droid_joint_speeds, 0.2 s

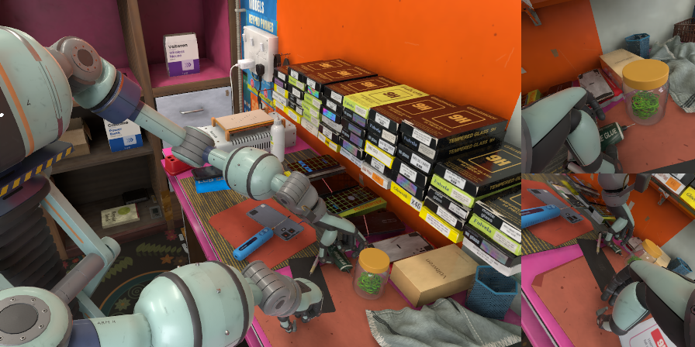R joints 72 6 -100 62 84 -35 -10, 588 108 27, 1 0 -100, 41 91 0, 22, tips 15 28 124, 24 66 125, 6 66 125, -10 40 66. L joints 28 34 -31 84 18 -59 69, 649 313 12, 20 -28 -94, -81 -58 0, 28, tips 16 -17 107, 16 -77 108, 6 -43 74, -10 -40 66. Torso joints 418. Camera 687 -360 671, -29 79 -53, 94 34 0

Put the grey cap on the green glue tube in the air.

[-0.08, -0.04, 0.01, -0.11, 0.01, 0.03, -0.09, 0.77, 0.000, 0.000, 0.000, 0.000, 0.000, 0.000, 0.000, 0.000, 0.000, 0.000, 0.000, 0.000, -0.03, -0.03, 0.00, -0.09, -0.04, 0.11, 0.00, 0.71, 0.000, 0.000, 0.000, 0.000, 0.000, 0.000, 0.000, 0.000, 0.000, 0.000, 0.000, 0.000, 0.000]
